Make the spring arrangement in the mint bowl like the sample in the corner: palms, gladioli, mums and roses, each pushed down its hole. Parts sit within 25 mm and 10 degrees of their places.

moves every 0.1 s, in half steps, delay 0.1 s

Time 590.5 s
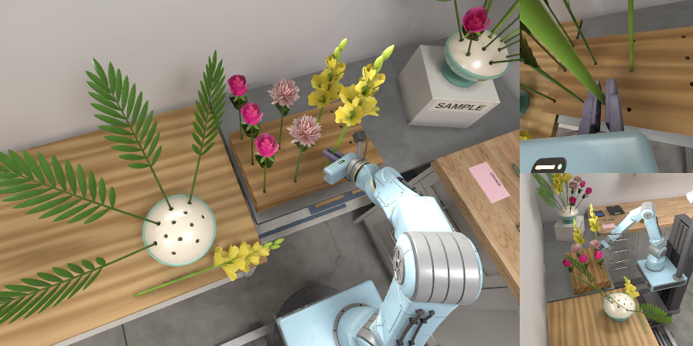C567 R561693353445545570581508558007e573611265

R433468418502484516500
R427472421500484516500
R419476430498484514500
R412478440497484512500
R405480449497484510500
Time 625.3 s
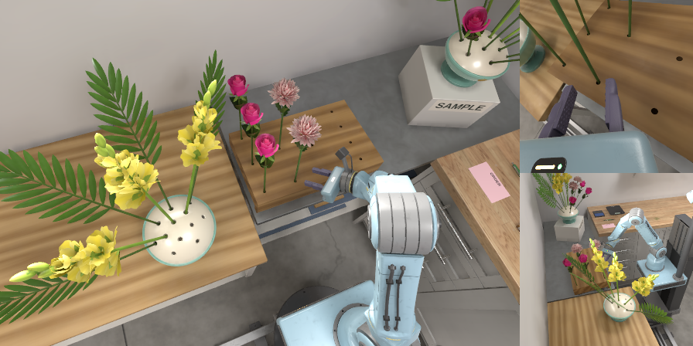C567 R554711345422545543552510585041e568621284

R444528516
R442528515500500500495
R449522506
R464514498
R483504494
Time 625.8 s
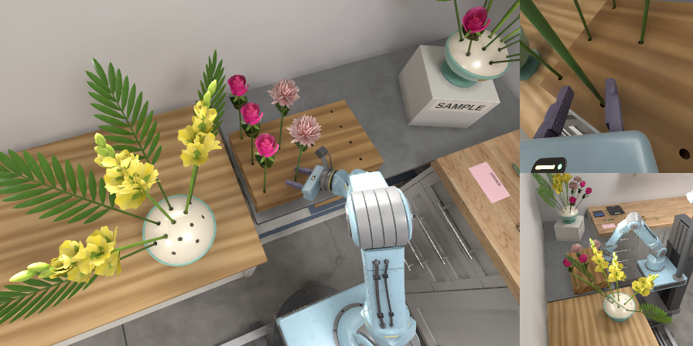C567 R541717348422546542552510585044e561626287

hold
hold
hold
hold
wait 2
R500500500500500502505
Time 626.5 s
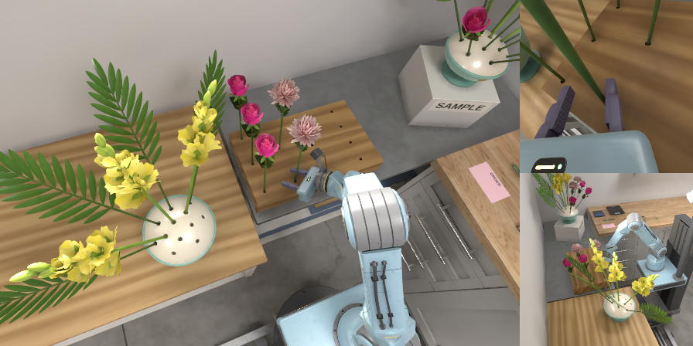C567 R539718347422546542552510585045e559626286

hold
hold
hold
R500500500500500500495
hold
hold
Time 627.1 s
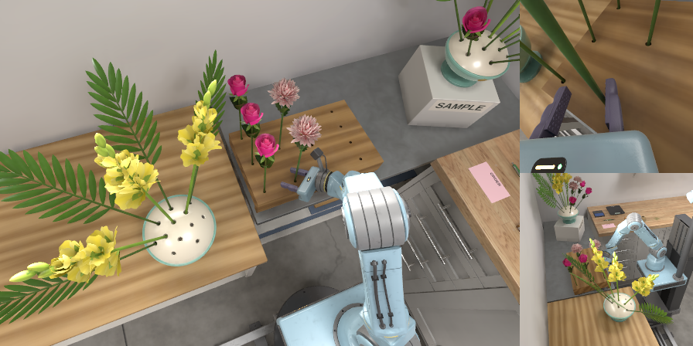C567 R539718347421545542552510585047e560626287

hold
R500500500500500498496
hold
R500500500
hold
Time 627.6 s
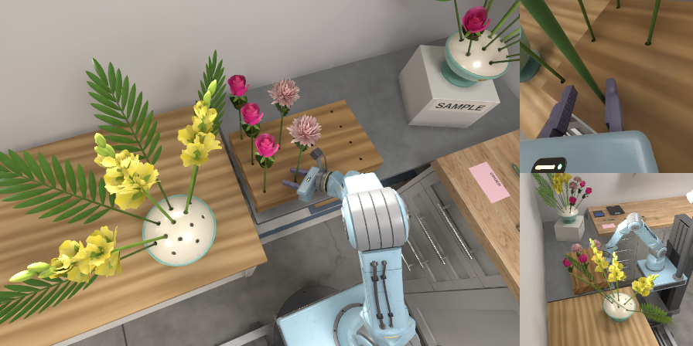C567 R539718347422546542552510585041e559626286

hold
R500500500500500502467
hold
hold
hold
hold
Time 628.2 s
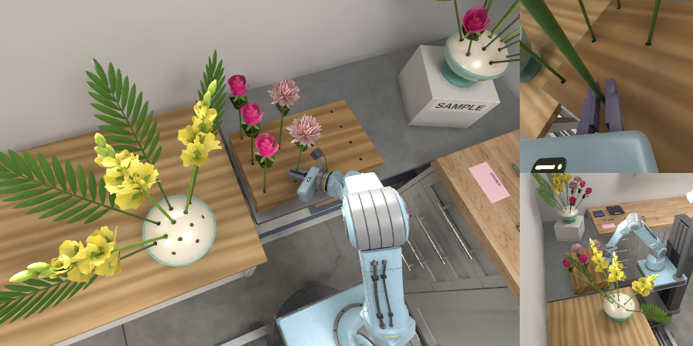C567 R539718347421545542551510585006e560626287

hold
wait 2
R497476506
R497450510
R495428511
R495424509
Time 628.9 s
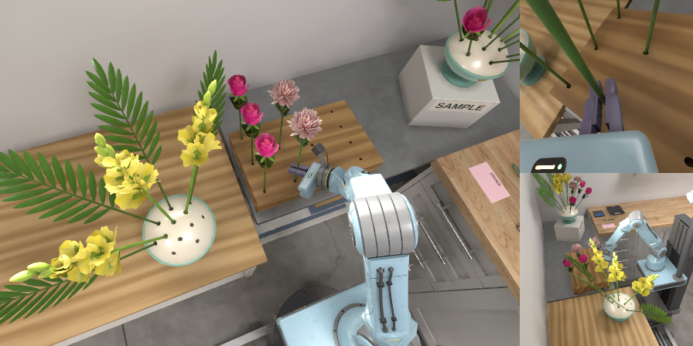C567 R538709349421545542552510585006e562621280

R494436501502496502500
R489454489502492504500
R479472469503490508500e507486475
R468480446505488511500
R456486425507484513500
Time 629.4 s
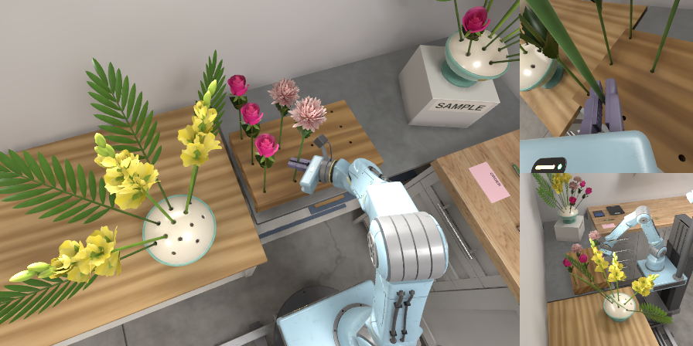C567 R534697343416540537545511589005e566615271

R446486409506482515500
R436486408507480513500
R428486411507480513500
R421484418507480513500
R416480426507480513500
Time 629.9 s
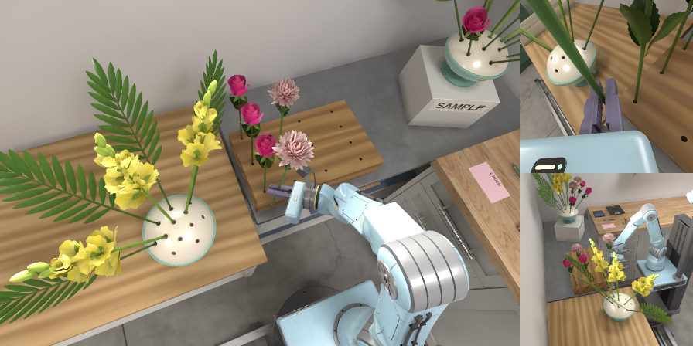C567 R518694321407528525529510595005e568612264

R409474437506480515500
R406472445506480515500
R403472449506478515500e465508488
R401472450508478517500
R403474451508480519500
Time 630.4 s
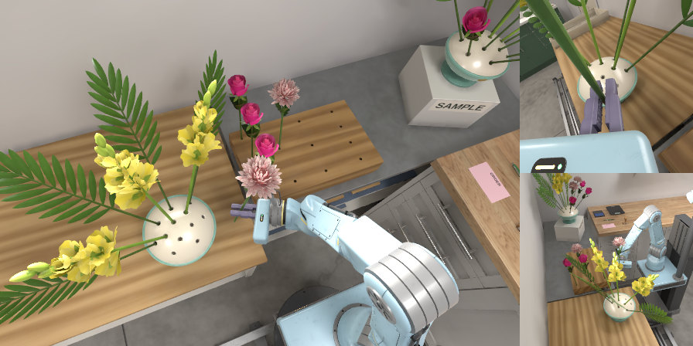C567 R490686304401513506507506600005e560613258

R411476453508480521500
R430482462508482519500
R454492477506488515500
R479496490503494508500
R494498497
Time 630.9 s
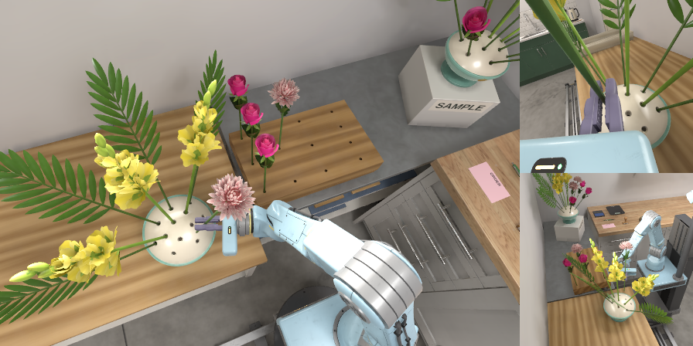C567 R474682295400498494494500600005e552616260

hold
hold
hold
R499504510500500502500
R496508520
R493512525502500502500
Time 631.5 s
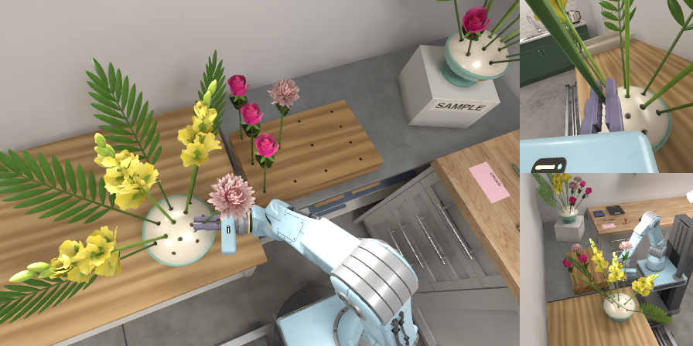C567 R474683298400497494494500600005e551618262

R493510523
R494512521
R494514513
R493514505500500502500
R494516503
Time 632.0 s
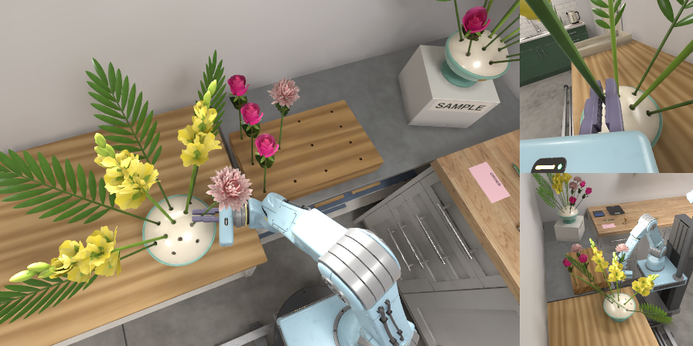C567 R472686302400496493494499600005e547621266

R494516501
R492520499
R488528499
R486534498
R488540501500500502500
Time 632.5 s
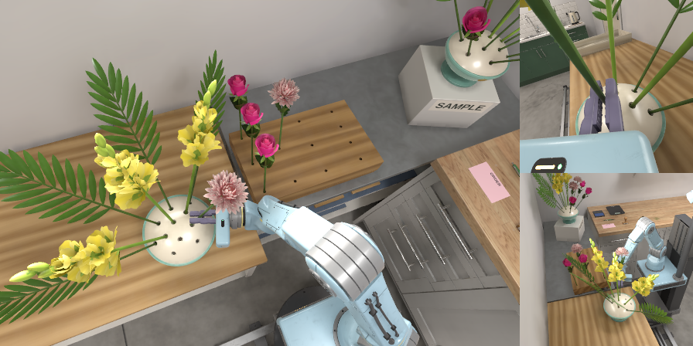C567 R469693302400495494494499600005e542625269

R492538501499500506500
R494532499499500510500
R496524500499500512500
R500514500499500508500
hold
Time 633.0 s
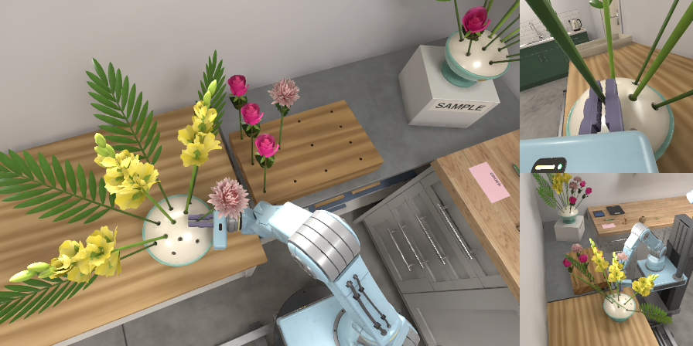C567 R468700302401488494494499600006e538632276

hold
hold
hold
R498502502500500500507
R498502504500500500516
R497500508
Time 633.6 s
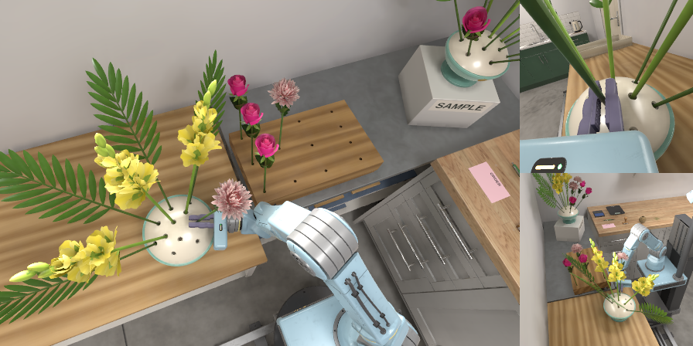C567 R468700302401487494494499600011e538633277

R499498512500500500514
R500500514
R500500514500500500513
R498498514
R499500512
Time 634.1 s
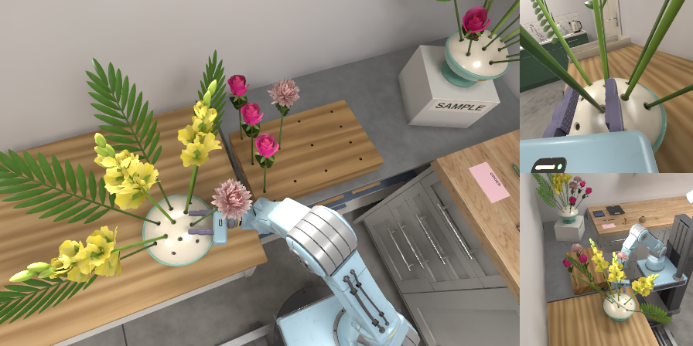C567 R468700306401487494494499600041e538634278

hold
R500500502
hold
R500500500
R504500500
R524504501
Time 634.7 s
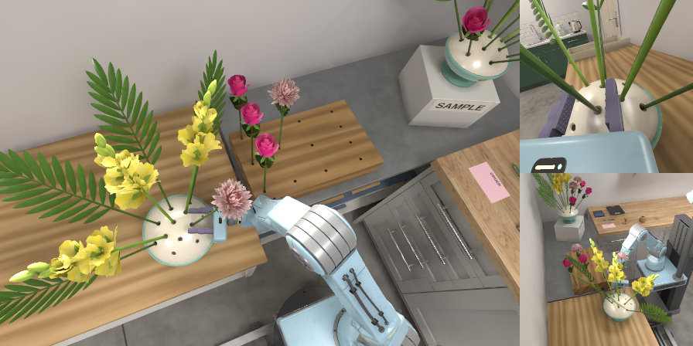C567 R468700307401487494494499600041e538634279

R548506504500502498500
R571504510499506494500
R589502516495512487500e535472494
R598502525494516483500
R599500530494516483500
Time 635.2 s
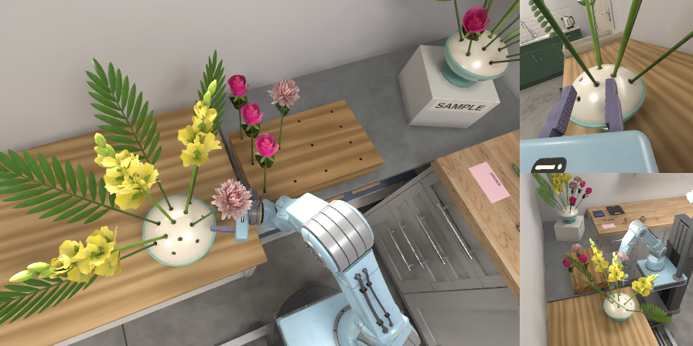C567 R488701310400495502502502600041e546628279

R599500534494516483500
R598502538494516483500
R596504543496516485500
R593506551495514487500
R588508558493514489500
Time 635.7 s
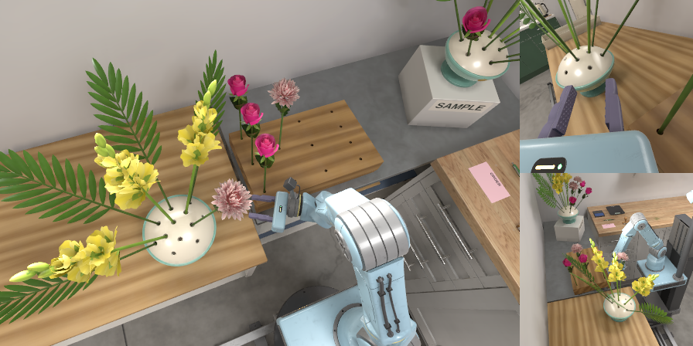C567 R514702321402510516517506598041e558623280

R581510568493516489500
R572514577493518489500e515510528
R565516584495520491500e508518533
R554518591495520491500
R545518596493520489500
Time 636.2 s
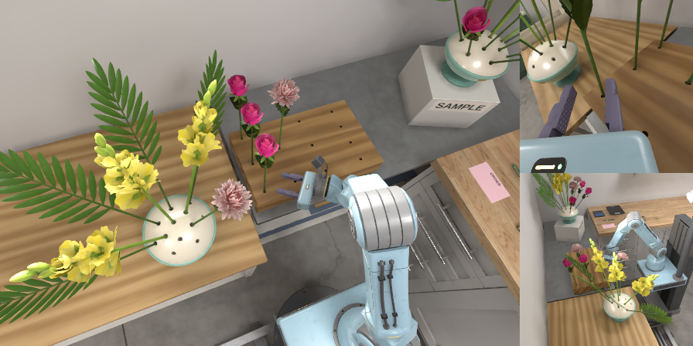C567 R532705340406519530532509594041e562625286

R541518599493522487500
R537518599493524487500
R531514598493526487500
R524514589494526485500
R513512566495520487500
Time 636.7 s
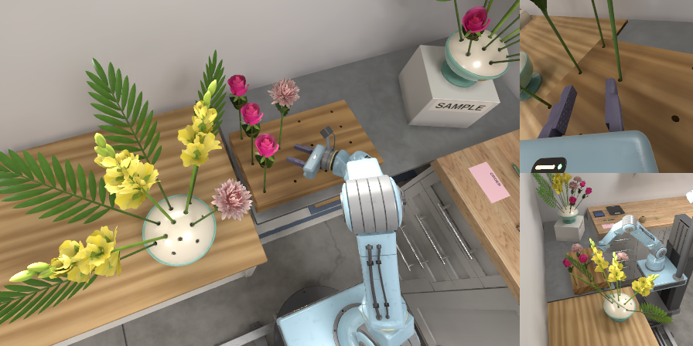C567 R543710368419533548554510584041e560632295

R501508542497516490500
R498504520
hold
hold
R500500500
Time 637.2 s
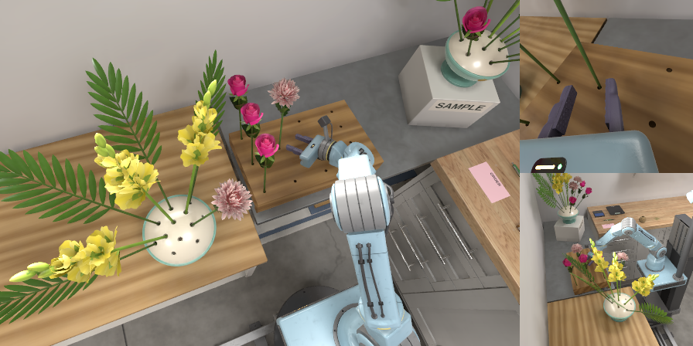C567 R543711374424537553560508579041e557634295

R496502502
R479508508
R460516516
R445524522e463528508
R441526523
R448518512
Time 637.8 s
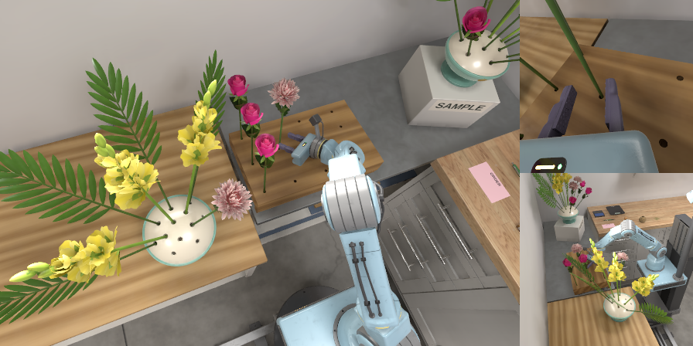C567 R535714377424537553560508579041e553638297

R464510502500502500500
R482504498
R494502499
hold
R500500498500500500466
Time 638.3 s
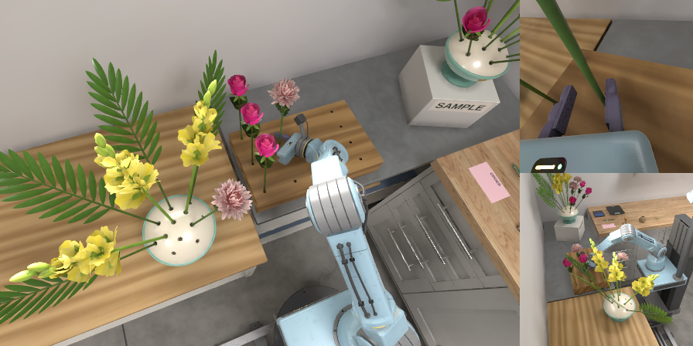C567 R527717379425537554561508579041e548640296

hold
hold
hold
hold
hold
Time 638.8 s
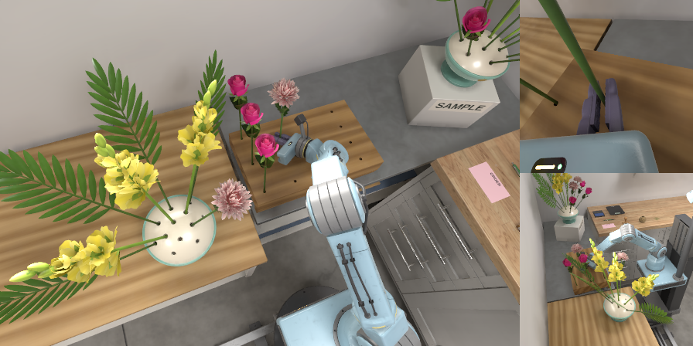C567 R527717378425537554561508579006e548640296

hold
hold
R499474506
R497448510
R495428511
R495424509
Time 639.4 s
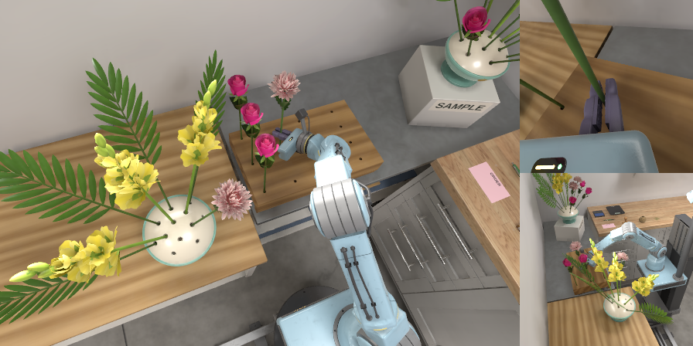C567 R527710380425537554561508579006e549638294

R500436502502496498500
R504454486504494498500
R510464465508492497500
R519464440510488497500
R524464418513486495500e522454446
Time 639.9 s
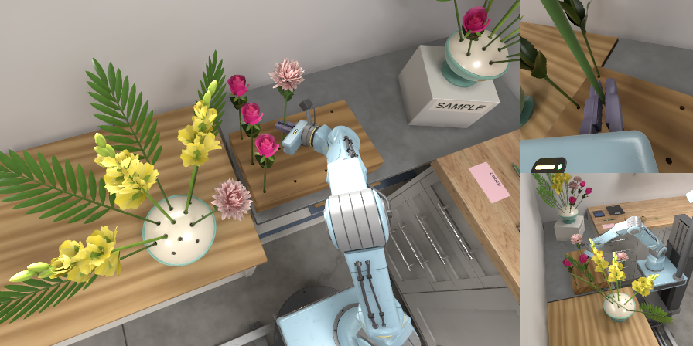C567 R529695373422536551556503583005e554627284

R521464404515484496500
R516464393515482496500
R514466393515482496500
R504470392515480496500
R494472391514478498500
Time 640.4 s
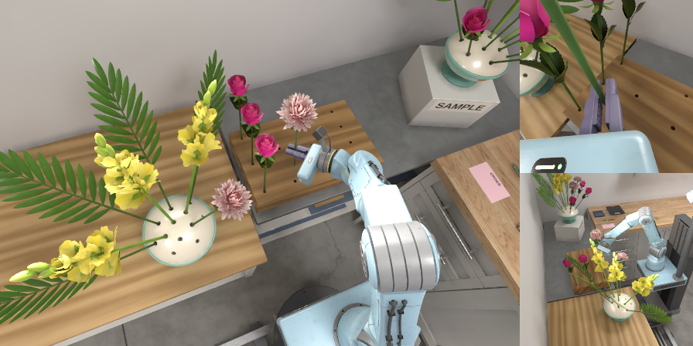C567 R533685346416533543542488590005e565613265

R487472390514478500500
R477474389514478502500
R464478393514478502500
R453480398514478504500
R443482401511478505500
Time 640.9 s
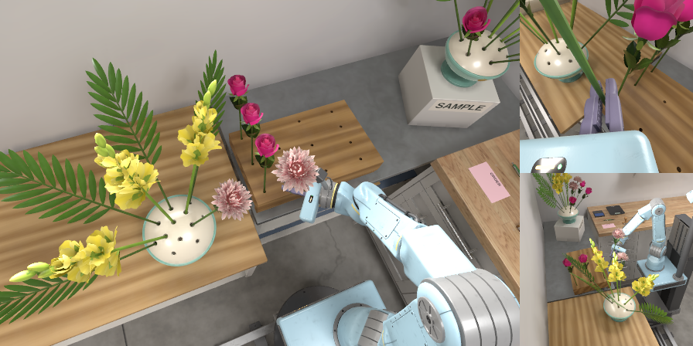C567 R527679320409528531525477594005e578606250

R434488410509480505500
R423492417509482507500
R416494422509484507500
R413498432507486507500
R407500435503488506500
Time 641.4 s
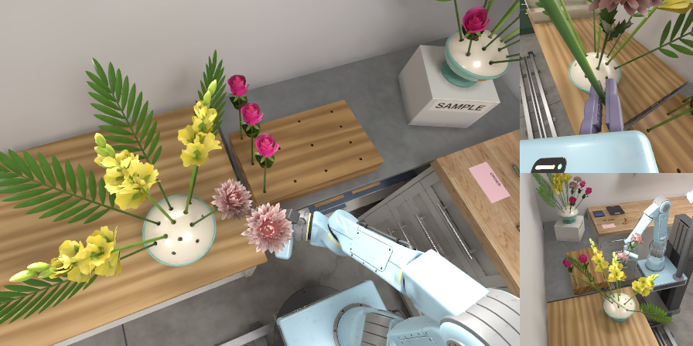C567 R504677295403519517510469594005e582604242

R404502441503490506500
R403506447503492506500e431512490
R401510454501494506500
R396510456501496506500
R402510462499498506500
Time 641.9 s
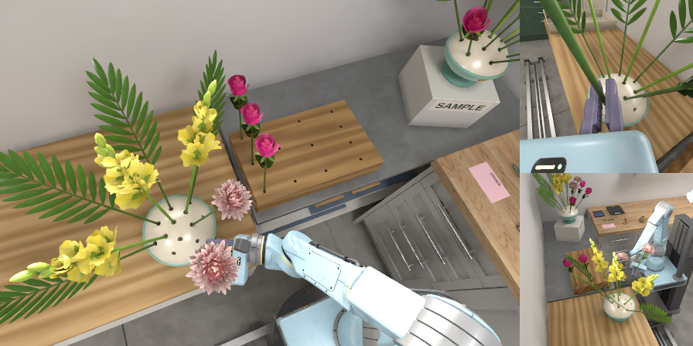C567 R480678281402514510505467594005e568607240

R405512465499500506500
R420512475501500506500
R443510485
R472506497502500502500
hold
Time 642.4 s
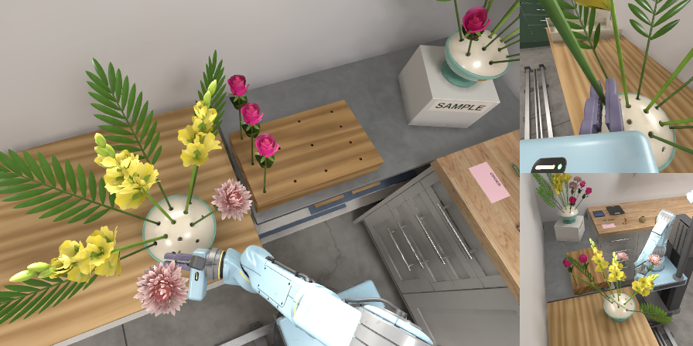C567 R459681274401510510506467594005e550613237

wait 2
R500500500
hold
R499500506
R500502516
R501504524
